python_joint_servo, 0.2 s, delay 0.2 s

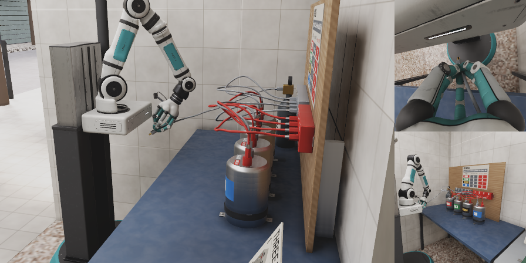R joints -32 13 139 5 63 4, 217 122 122, -53 -25 -81, 73 35 -59, 11, tips 0 -7 146, 10 -3 147, 11 13 146, -10 12 146, -10 -2 147. Torso joints 605. Base. Camera 792 -1510 635, -22 93 -29, 97 23 0
arm.servo_j([-0.567, 0.233, 2.423, 0.081, 1.107, 0.062])
arm.gripper.move(0.011)
arm.move_thumb(0.000, -0.007, 0.146)
arm.move_index(0.010, -0.003, 0.147)
arm.move_middle(0.011, 0.013, 0.146)
arm.move_ring(-0.010, 0.012, 0.146)
arm.move_little(-0.010, -0.002, 0.147)
torso.move(0.605)
base.move(0.000, 0.000, 0.000)

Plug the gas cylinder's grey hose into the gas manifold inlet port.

arm.servo_j([-0.611, 0.068, 2.439, -0.003, 1.103, -0.040])
arm.gripper.move(0.000)
arm.move_thumb(0.000, 0.001, 0.141)
arm.move_index(-0.004, 0.002, 0.137)
arm.move_middle(0.002, 0.003, 0.138)
arm.move_ring(-0.001, 0.002, 0.138)
arm.move_little(0.006, 0.001, 0.137)
